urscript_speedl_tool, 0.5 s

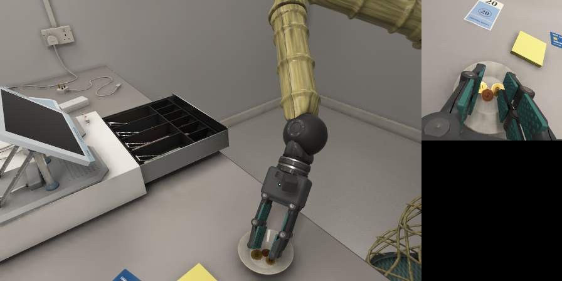R 73 485 380, -41 71 -57, -81 0 58, 31. Camera 527, -4 53 85, 100 8 0

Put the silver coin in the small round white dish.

speedl(in_tool([0.044, 0.049, -0.086, 0.07, -0.07, -0.13]), a=5)
rq_move(184)
